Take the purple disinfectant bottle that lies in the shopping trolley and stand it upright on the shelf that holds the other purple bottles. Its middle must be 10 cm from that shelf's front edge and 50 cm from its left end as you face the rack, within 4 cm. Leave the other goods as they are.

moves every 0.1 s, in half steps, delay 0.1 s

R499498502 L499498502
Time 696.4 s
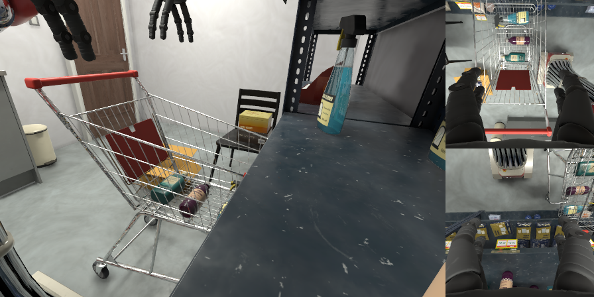C524 R442498316500600500539500592126t518426647i518574647m482574647r482426647e393451251 L462487434500600500461500408126t518574647i518426647m482426647r482574647e389443469

L503506500t500496500i500504500m500504500r500496500
L508522499500498500500t500493500i500507500m500507500r500493500
L517538498499490502500t500490500i500510500m500510500r500490500
L522552497499480502500i500505500m500505500r500495500
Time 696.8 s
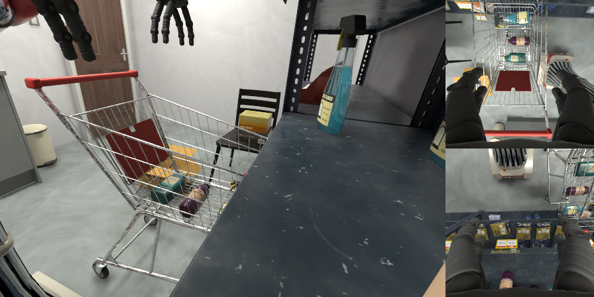C524 R442498316500600500539500592126t518426647i518574647m482574647r482426647e393451252 L464492434499600500464500407118t518567647i518433647m482433647r482567647e391444469

R498496499 L522554497499472502500t500491502i500516503m500516503r500484503
L520550497498466503500t500504500i500501500m500501500r500499500
L517546498498464503500t500502499i500502499m500502499r500498499
R499498502 L514544498499464504500t500500499i500497498m500497498r500503498
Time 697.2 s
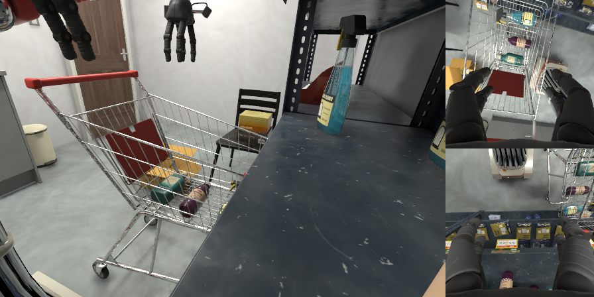C524 R442498316500600500539500592126t518426647i518574647m482574647r482426647e393451251 L469503433497600498487498401109t518565647i518440648m482440648r482560648e396446468

L514544498499462504500t500496500i500501500m500501500r500499500
L514542498498464503500t500481502i500525501m500525501r500475501
L514542498498464503500t500499500i500499500m500499500r500501500
L513542500499464502500i500495499m500495499r500505499
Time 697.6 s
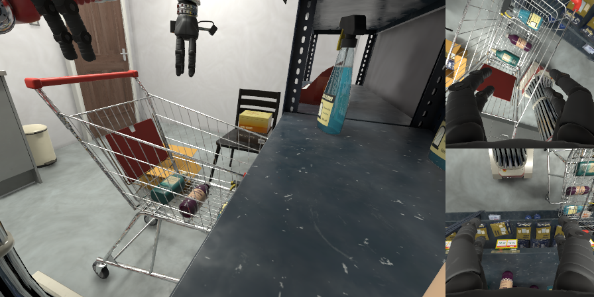C524 R442498316500600500539500592126t518426647i518574647m482574647r482426647e393451251 L472513432494600496515497401084t518552648i518452648m482452648r482548648e400448467

L511542499499464502500
L508544499498464503500t500503499
L510544500498464503500
L510544500499464504500
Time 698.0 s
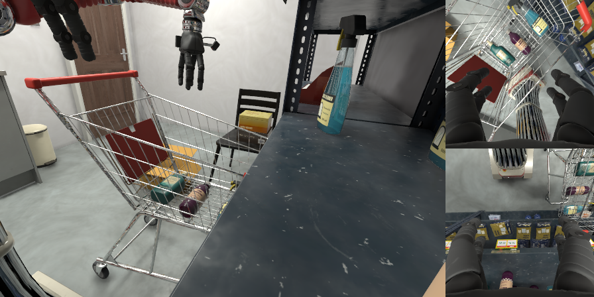C524 R442498316500600500539500592126t518426647i518574647m482574647r482426647e393451251 L475523432493599493541496409105t518561647i518440647m482440647r482560647e403450466

L508542499499464504500
L508544499498464503500
L508546499498464503500
L507544500499464502500
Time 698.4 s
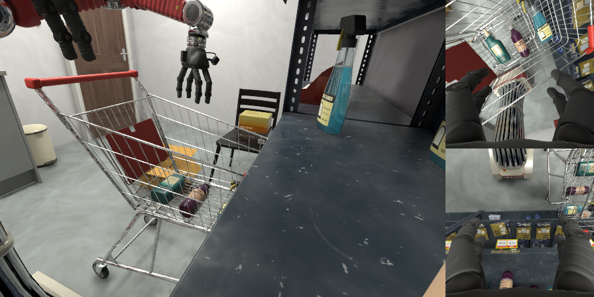C524 R442498316500600500539500592126t518426647i518574647m482574647r482426647e393451251 L477533432492599490564498424105t518561647i518440647m482440647r482560647e407453464

L506544499499462502500
L504544501498464503500
L504546501498466503500
L504548501498466503500
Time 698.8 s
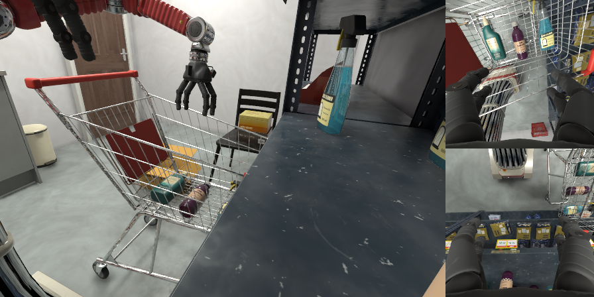C524 R442498316500600500539500592126t518426647i518574647m482574647r482426647e393451251 L478544431492599486583499444105t518561647i518440647m482440647r482560647e410456463

L503552500498468503500
L501554498499474502500
L500548500500484500500
L500536500500492500500
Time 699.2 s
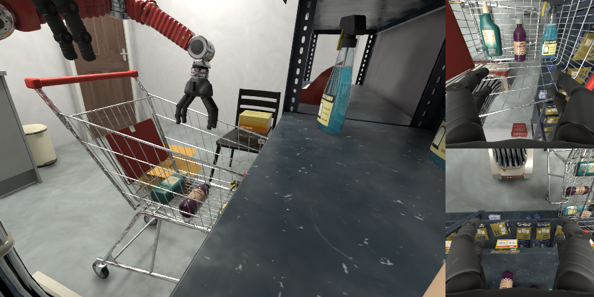C524 R442498316500600500539500592126t518426647i518574647m482574647r482426647e393451251 L479556431493599484592500461105t518561647i518440647m482440647r482560647e413459462

L499520502
L499508502
hold
hold
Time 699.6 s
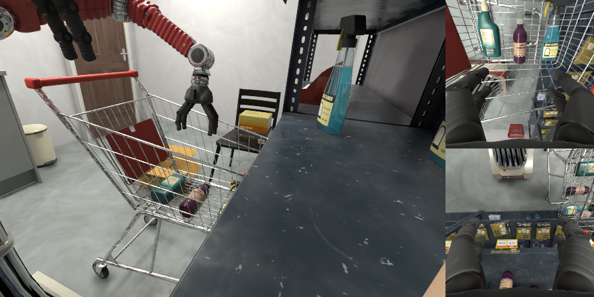C524 R442498316500600500539500592126t518426647i518574647m482574647r482426647e393451251 L479559431493598484592500462105t518561647i518440647m482440647r482560647e415460461

hold
hold
L497494500
hold
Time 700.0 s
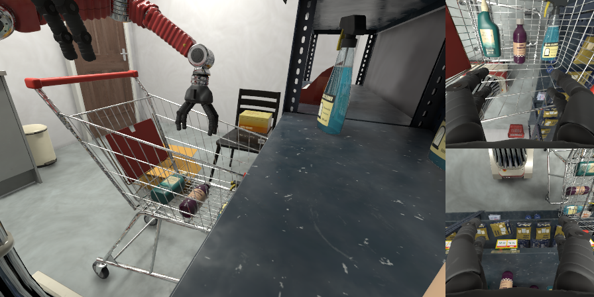C524 R442498316500600500539500592126t518426647i518574647m482574647r482426647e393451251 L479559431493598484592500462105t518561647i518440647m482440647r482560647e414460461

hold
hold
hold
R497504500e506520499 L497504500e501504498
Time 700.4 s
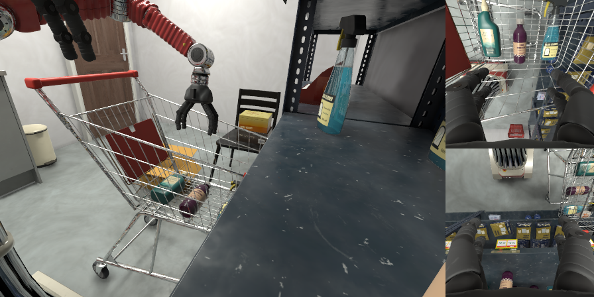C524 R442498316500600500539500592126t518426647i518574647m482574647r482426647e393451251 L479559431493598484592500462105t518561647i518440647m482440647r482560647e414460461

R500516500e512546497 L497516500e504514498
R500528500e515562497 L500528500e504526498
R500536500e515570497 L502536501e504536498
R498546499e517578498 L499544502e503544500
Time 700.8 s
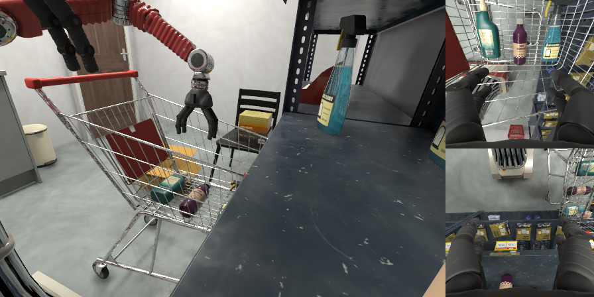C524 R442504316500600500539500592126t518426647i518574647m482574647r482426647e396463251 L479565431493599484592500462105t518561647i518440647m482440647r482560647e415465461

R499552502e517580498 L498550499500500500500e504548501
R499552502e515574497 L497550500e507548500
R500540500e512558497 L499540502e504542501
R497536500e511556499 L499536502e502544501
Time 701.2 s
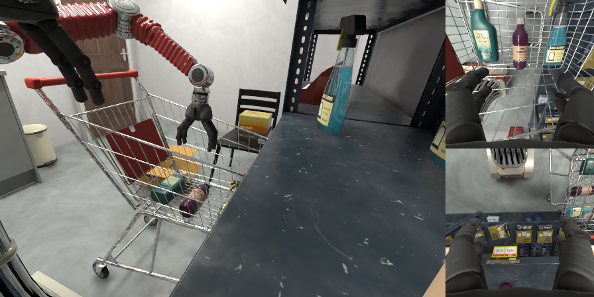C524 R442515316500600500539500592126t518426647i518574647m482574647r482426647e399479250 L479576431493598484592501462105t518561647i518440647m482440647r482560647e416475461

R497540500500500503500e514562498 L497542500e502548504
R499540502e514558498 L498540499e503544502
R500538500500500500500e512556497 L499538502e502544501
R497540500e514558498 L499538502502500501500e500546503
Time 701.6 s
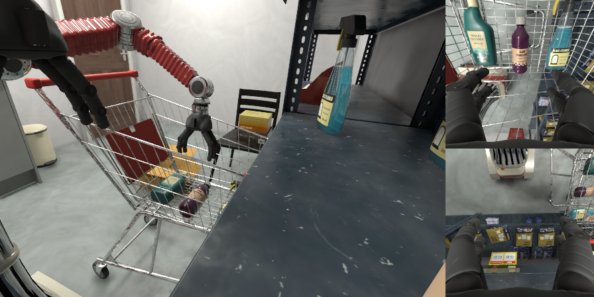C524 R442525316499600501539500592126t518426647i518574647m482574647r482426647e402492250 L479585431493599484592500462105t518561647i518440647m482440647r482560647e416484462

R499540502e514558498 L498540499e503546502
R499540502e514556498 L498540499e502544501
R497542500e514560498 L499542502e500544503
R497534500e514554498 L499536502e500538503
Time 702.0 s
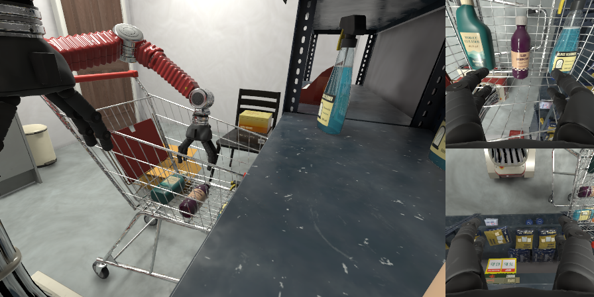C524 R442534316499600501539500592126t518426647i518574647m482574647r482426647e405504249 L479595431492599485592501462105t518561647i518440647m482440647r482560647e416494462

R497534500e513552500 L498534499e502538501
R497534500e513550500 L498532499e502534501
R499532502e513548500 L499532502e503532500
R499530502e514548501 L499530502498500499500e501528498
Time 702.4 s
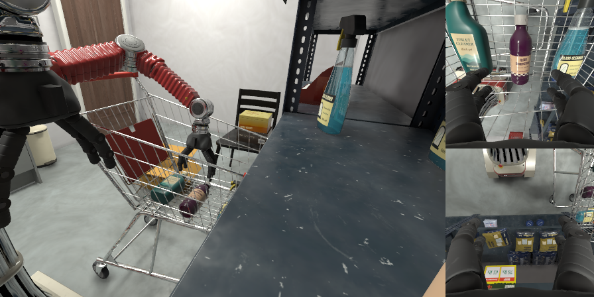C524 R442542316499600501538500592126t518426647i518574647m482574647r482426647e408515249 L479603431492599485592501462105t518561647i518440647m482440647r482560647e416502463

R497530500e516548499 L500530500e502528497
R497526500e516542499 L500526500e502524494
R497514500498500499500e510526500 L499516502e500516497
Le497506500
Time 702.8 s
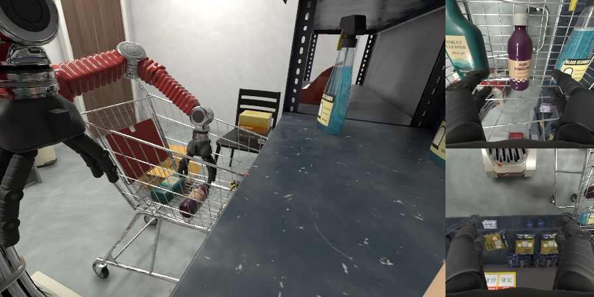C524 R442548316499600500539500592126t518426647i518574647m482574647r482426647e411524249 L479609431493598484592501462105t518561647i518440647m482440647r482560647e417506462

hold
L498500499500500500500
hold
hold
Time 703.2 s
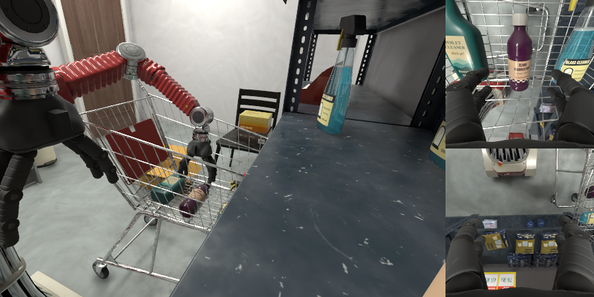C524 R442548316499600500539500592126t518426647i518574647m482574647r482426647e411524249 L479608431493598484592500462105t518561647i518440647m482440647r482560647e417507462

L496516499t500498500
L494536495t500494500i500504500m500504500r500496500
L492556491498498499500t500491500i500507500m500507500r500493500
L491566488t500489500i500510500m500510500r500490500
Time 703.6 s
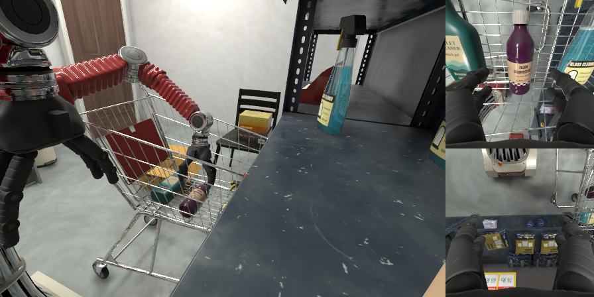C524 R442548316499600500539500592126t518426647i518574647m482574647r482426647e411524249 L478616430493598484593500462096t518555647i518443647m482443647r482557647e418512463

L493568487i500511500m500511500r500489500
L494562488t500495500i500511500m500511500r500489500
L493552492501498498500t500496500i500511500m500511500r500488500e505546504
Re500504500 L495542496t500495500i500512500m500512500r500488500e517514491
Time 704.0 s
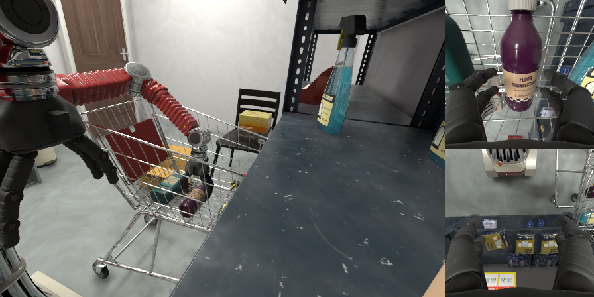C524 R442548316500600500539500592126t518426647i518574647m482574647r482426647e411524249 L477630428494598484593500463075t518547647i518456647m482456647r482544647e418525464

L498532493t500494500i500512500m500512500r500488500e525496487
L496524495t500493500i500512500m500512500r500488500e523494487
L497516498t500492500i500499500m500500499r500501500e516500492
L498506499t500491500i500496500m500499500e507500498
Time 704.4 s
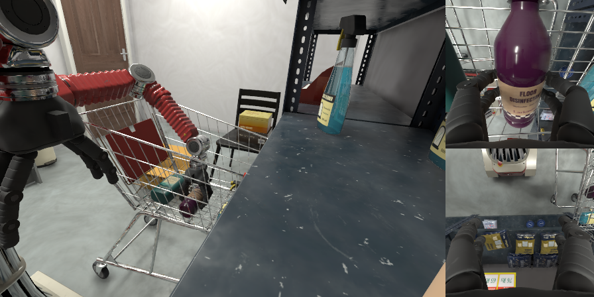C524 R442548316499600500539500592126t518426647i518574647m482574647r482426647e411524249 L476636427494599484593500463056t518539647i518467647m482465647r482537647e423524461

Lt500490500e503500500
Lt500496499i500510498m500508499r500491498
Lt500484495i500532491m500531491r500469492
Lt500472490i500547480m500548480r500453482
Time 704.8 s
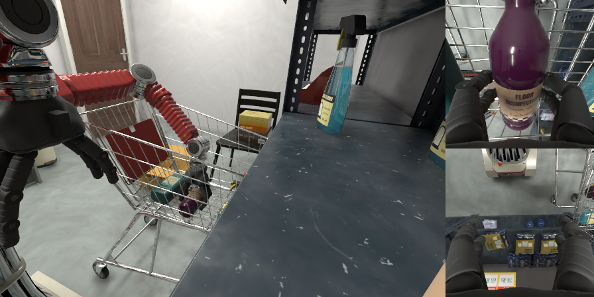C524 R442548316499600500539500592126t518426647i518574647m482574647r482426647e411524249 L476636427494599484593500463048t518532646i518469646m482466646r482534646e423524461

Lt500466486i500548476m500551475r500451477
Lt500469488i500545478
Lt500472489i500544478m500546477r500456479
Li500544477
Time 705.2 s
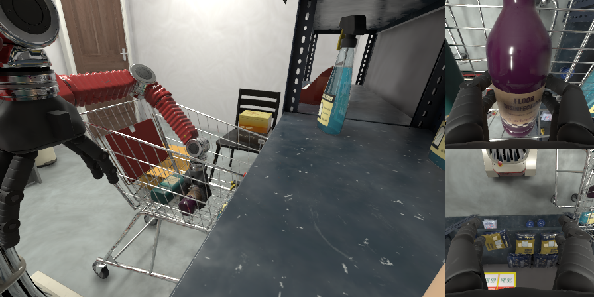C524 R442548316499600500539500592126t518426647i518574647m482574647r482426647e411524249 L476636427494599484593500463039t518527644i518472645m482470645r482529645e423524461

hold
hold
hold
hold
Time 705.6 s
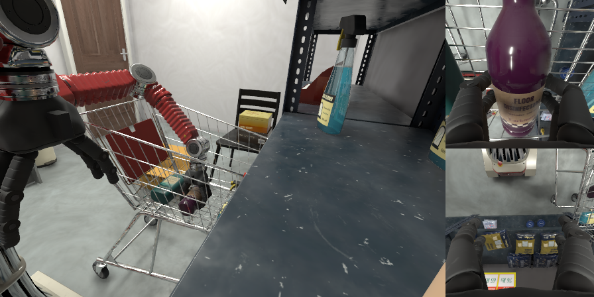C524 R442548316499600500539500592126t518426647i518574647m482574647r482426647e411524249 L476636427494599484593500463039t518527644i518472645m482470645r482529645e423524461

L500492500
L500490500
hold
hold
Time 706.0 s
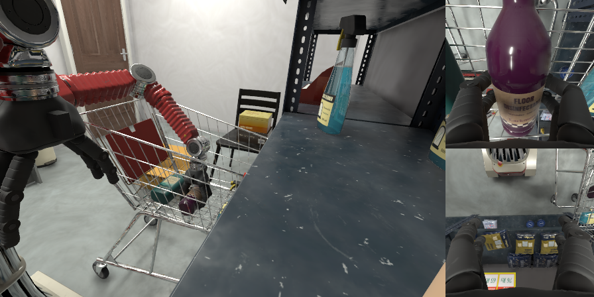C524 R442548316499600500539500592126t518426647i518574647m482574647r482426647e411524249 L476636427494599484593500463039t518527644i518472645m482470645r482529645e423524461

L500480500
L500466500
L500456500
L500450500e486482505
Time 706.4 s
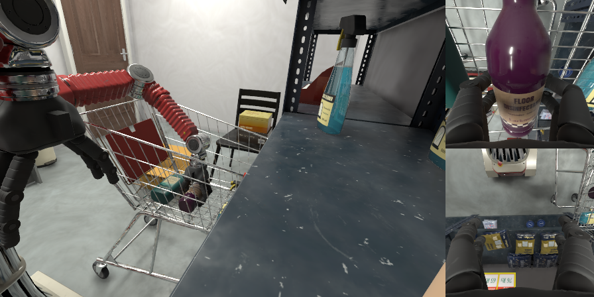C524 R442548316499600500539500592126t518426647i518574647m482574647r482426647e411524249 L476631427494599484593499464039t518527644i518472645m482470645r482529645e419525464

L502446501e498458496
L502428501e499438492
L502404501e494420488
L502386501t500474490m500547476e483418489
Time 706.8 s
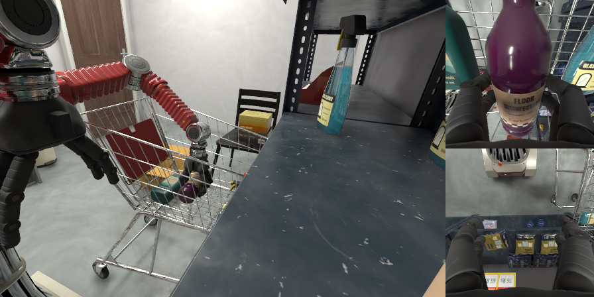C524 R442548316499600500539500592126t518426647i518574647m482574647r482426647e411524249 L477616427494599484593499463039t518527644i518472645m482470645r482529645e418511463

L500382503e475430493
L500386500500504500500
L502380501501506496500
L500382500501510488500
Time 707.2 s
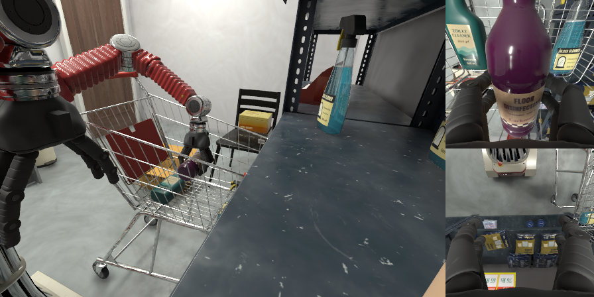C524 R442548316499600500539500592126t518426647i518574647m482574647r482426647e411524249 L478592427496599484592498461039t519527644i518472645m482470645r482529645e411496461

L502382501502516484500
L500386500503520480500
L501392496504522475500
L500398493505526474500
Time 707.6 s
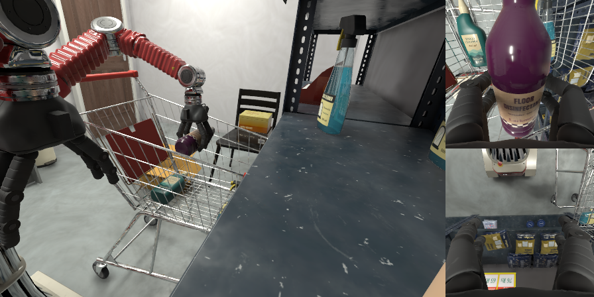C524 R442548316499600500539500592126t518426647i518574647m482574647r482426647e411524249 L478568427509599486585485449039t518527644i518472645m482470645r482529645e399485460

L503406490505526474500
L505410484504526472500
L507412478504526472500
L508416473504526472500
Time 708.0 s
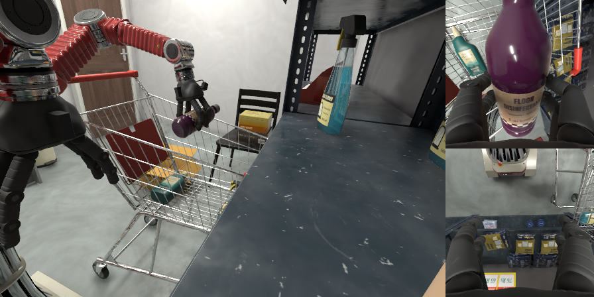C524 R442548316499600500539500592126t518426647i518574647m482574647r482426647e411524249 L480550423527595486568471433039t518527644i518472645m482470645r482529645e388481461

L510420467504526472500
L512422461502526471500
L514426455504524472500
L518432451504524472500
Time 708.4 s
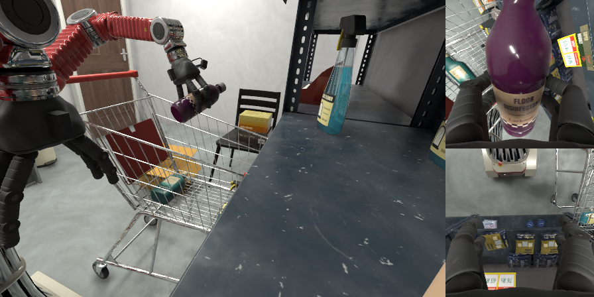C524 R442548316499600500539500592126t518426647i518574647m482574647r482426647e411524249 L484534414543588481546461421039t518527644i518472645m482470645r482529645e384481462

L519438446504526472500
L521444440502526471500t500474491
L523450434504526472500e516498495
L522458431504526472500e522494491
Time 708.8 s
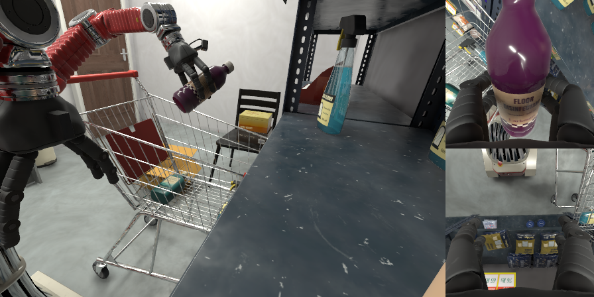C524 R442548316499600500539500592126t518426647i518574647m482574647r482426647e411524249 L489522401556579474522456413039t518527644i518472645m482470645r482529645e387482461

L525462428503526470500
L523468427502526471500
L524474425504526472500
L526478424504526472500
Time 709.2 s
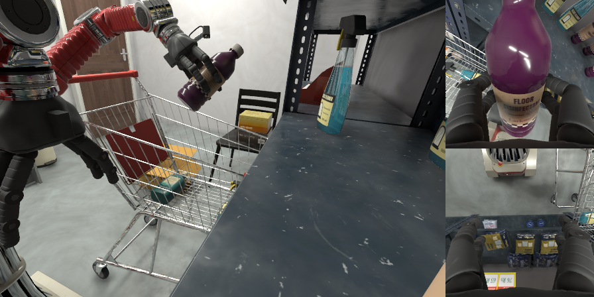C524 R442548316499600500539500592126t518426647i518574647m482574647r482426647e411524249 L495516385566566465495457410039t518527644i518472645m482470645r482529645e394480459

L526482424502526471500
L527484425503526470500
L527488425502526471500
L527488422502526471500
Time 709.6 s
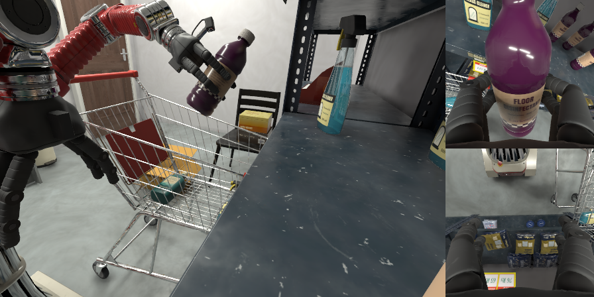C524 R442548316499600500539500592126t518426647i518574647m482574647r482426647e411524249 L502513368571553453469464412039t518527644i518472645m482470645r482529645e402478454

L529488424504526472500t500475492i500545476m500547475r500457479
L529488424505526471500
L529488424503526470500
L526490424504526472500
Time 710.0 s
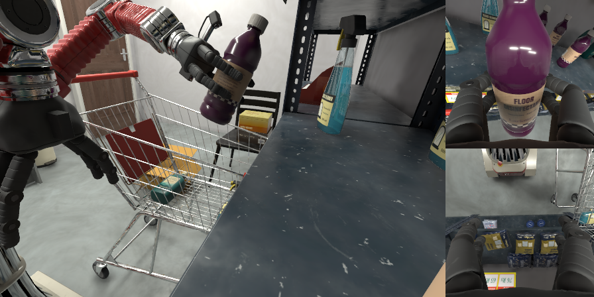C524 R442548316499600500539500592126t518426647i518574647m482574647r482426647e411524249 L509511350570539441446476420039t518527644i518472645m482470645r482529645e413475446

L529490424504526472500
L535494418504526472500
L541498410504526472500
L545504409503522477500
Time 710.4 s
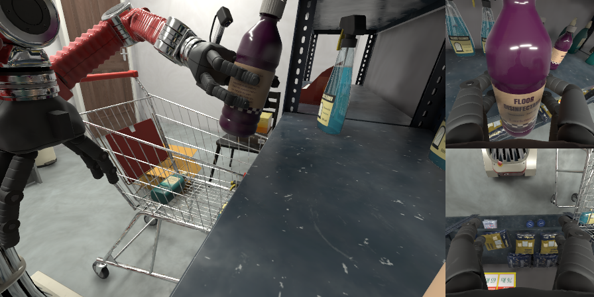C524 R442548316499600500539500592126t518426647i518574647m482574647r482426647e411524249 L516511331564528428428491432039t518527644i518472645m482470645r482529645e429482438

L548510408500518480500
L546514417500512487500
L543516427500506493500
L536512437499502494500
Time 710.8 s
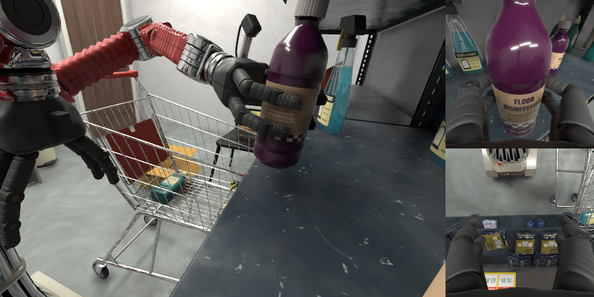C524 R442548316499600500539500592126t518426647i518574647m482574647r482426647e411524249 L526515312559522422420499439039t518527644i518473645m482470645r482529645e444490424

L530512448
L524508465
L514502475
R496496502 L506498489
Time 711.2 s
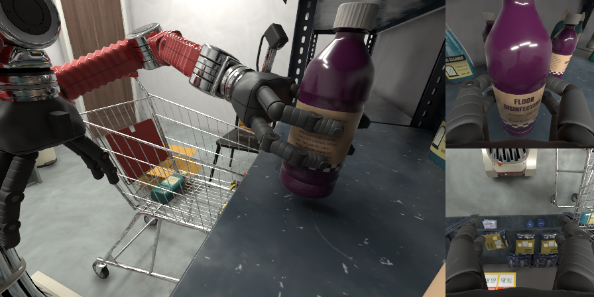C524 R442548316499600500539500592126t518426647i518574647m482574647r482426647e411524249 L531517303559521422420500440039t518527644i518473645m482470645r482529645e450495416

L501496498
L499494502
hold
hold
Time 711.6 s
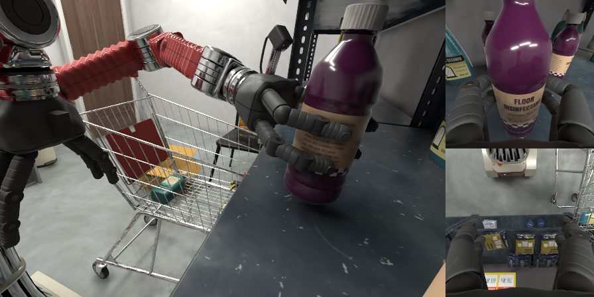C524 R442548316499600500539500592126t518426647i518574647m482574647r482426647e411524249 L532518302559521422421500439039t518527644i518473645m482470645r482529645e450495415

hold
hold
L496496502
hold
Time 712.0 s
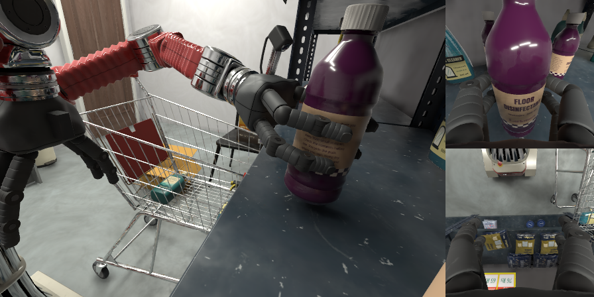C524 R442548316499600500539500592126t518426647i518574647m482574647r482426647e411524249 L532518303559521422421500439039t518527644i518473645m482470645r482529645e450495416

hold
hold
L496496502502500501500
L496500502
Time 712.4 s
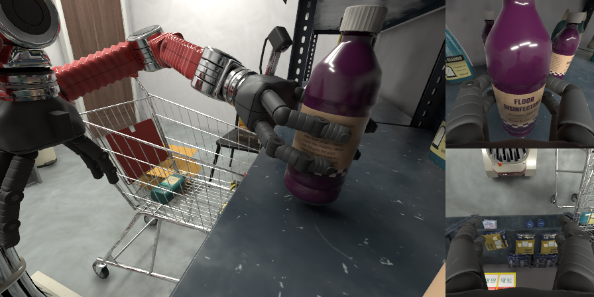C524 R442548316499600500539500592126t518426647i518574647m482574647r482426647e411524249 L532518303559521422421500439039t518527644i518473645m482470645r482529645e450495416

L497502500
L497506500
L497506500
L497506500t500476493
